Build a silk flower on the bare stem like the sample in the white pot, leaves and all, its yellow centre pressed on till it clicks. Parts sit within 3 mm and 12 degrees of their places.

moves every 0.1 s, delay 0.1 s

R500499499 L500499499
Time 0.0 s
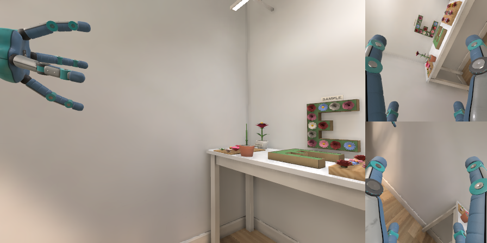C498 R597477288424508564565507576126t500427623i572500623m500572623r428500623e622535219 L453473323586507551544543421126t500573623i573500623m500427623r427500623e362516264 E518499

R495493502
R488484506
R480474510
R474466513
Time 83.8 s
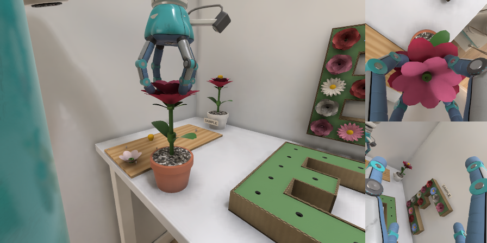C517 R601438248473507596596507527126t500427623i572500623m500572623r428500623e614495158 L495505327499600500559501419076t500545623i544500623m500456623r456500623e426453347 E552517

L499498500t500516499i512500500m500481499r489500500
L500497499t500506500i508500500m500491499r495500500
L500494499t500497501i506500500m500502500r497500500
L499489499t500494501i499500500m500507501r500500501
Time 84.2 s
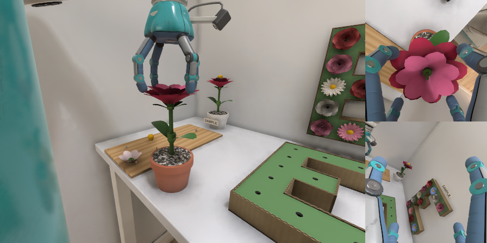C517 R601438248473507596596507527126t500427623i572500623m500572623r428500623e614495158 L495503327498600500559501419104t500558623i556500623m500441622r446500623e426452347 E552517

L499485500t500495500i497500500r501500500
L500484500501500499500t500497500
L500486499500500498500i498500500
L499492499
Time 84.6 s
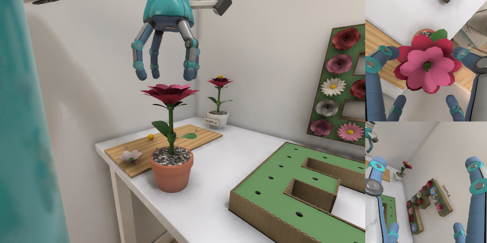C517 R601438248473507596596507527126t500427623i572500623m500572623r428500623e613495158 L495498327500600500559500419093t500553623i554500623m500447623r447500623e425451347 E552517

hold
hold
hold
L491497505501495500500t500493500i492500500m500508500r508500500
L482495511501489500500t500489500i488500500m500511500r512500500
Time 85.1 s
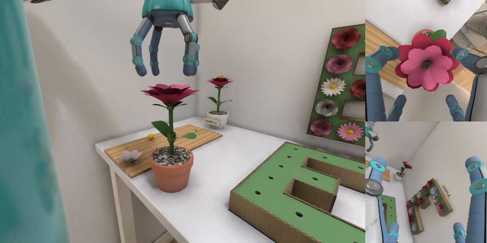C517 R601438248473507596596507527126t500427623i572500623m500572623r428500623e613495158 L494497327500600500560500420092t500553623i553500623m500447623r448500623e423450346 E552517

L475494515500485500500i489500500m500511500
L472494517500483500500t500494500i495500500m500505500r505500500
L473495517500482500500t500501500i492500499m500508499r507500499
L474498516500482500500t500490498i479500495m500521495r521500495
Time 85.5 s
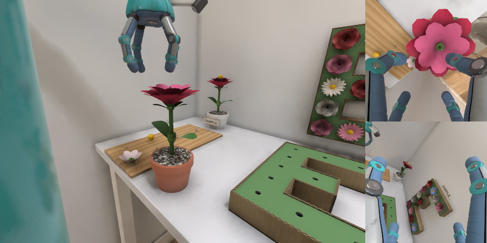C517 R601438248473507596596507527126t500427623i572500623m500572623r428500623e614495158 L485495333500600500575500433071t500542623i542500623m500458623r458500623e413449340 E552517

L476502515500481500500t500495499i494500499m500507499r507500499
L479506514500481500500t500500501i506500501m500494501r494500501
L482509512500482500500t500504501m500489502
L484512510500482500500
